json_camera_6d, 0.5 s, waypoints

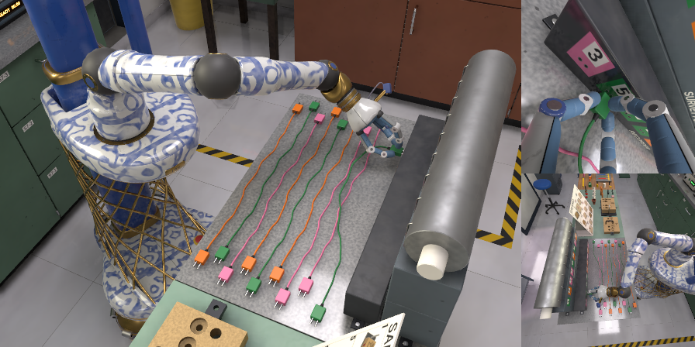R 335 -68 1272, 72 69 8, -27 38 -89, 16, tips 0 -20 146, 8 4 142, -17 10 146. Base. Camera 1754, -6 -68 -73
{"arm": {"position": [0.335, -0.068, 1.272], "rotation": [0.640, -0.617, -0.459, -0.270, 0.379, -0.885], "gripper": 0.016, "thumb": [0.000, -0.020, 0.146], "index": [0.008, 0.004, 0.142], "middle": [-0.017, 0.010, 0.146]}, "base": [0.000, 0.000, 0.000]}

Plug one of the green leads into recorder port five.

{"arm": {"position": [0.339, -0.066, 1.271], "rotation": [0.638, -0.617, -0.460, -0.271, 0.379, -0.885], "gripper": 0.000, "thumb": [0.000, -0.003, 0.138], "index": [-0.001, -0.001, 0.136], "middle": [0.001, -0.006, 0.134]}, "base": [0.000, 0.000, 0.000]}
